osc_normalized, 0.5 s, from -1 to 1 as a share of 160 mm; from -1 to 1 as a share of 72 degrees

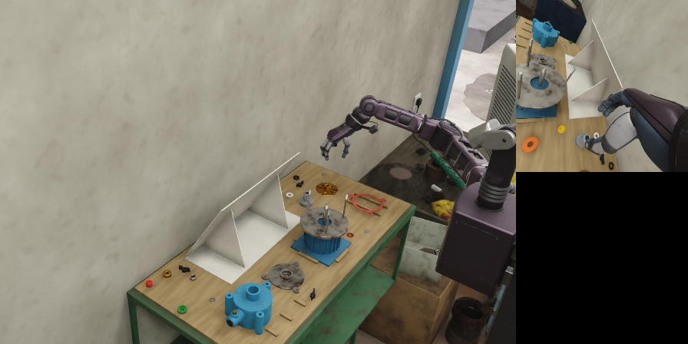R 596 -228 263, 1 0 -100, 66 75 0, 48, tips 13 10 105, 20 71 106, 5 71 105, -8 34 55, -18 33 50. Base. Camera -137 1255 1238, 49 -68 -54, -80 -60 5

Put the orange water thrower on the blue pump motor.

[-0.189, 0.052, -0.403, 0.010, 0.000, 0.263, -0.19, 0.000, -0.006, 0.000, 0.000, -0.019, 0.001, 0.000, -0.010, 0.005, 0.000, 0.000, 0.000, 0.000, 0.000, 0.000, 0.000, 0.000, 0.000]
